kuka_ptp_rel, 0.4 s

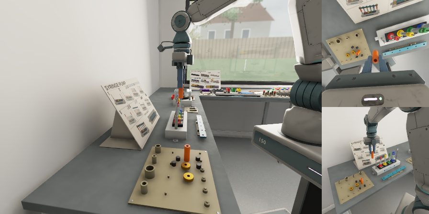R joints -2 17 -31 100 9 66 0, 489 -179 262, 0 0 -100, -51 -86 0, 19. Torso joints 491. Camera 679 421 338, -17 -95 -26, -98 18 -1

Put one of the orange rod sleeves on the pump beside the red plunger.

PTP_REL {A1 6.25, A2 2.95, A3 0.96, A4 -3.84, A5 1.29, A6 1.29, A7 -14.41}
GRIP(0.0)
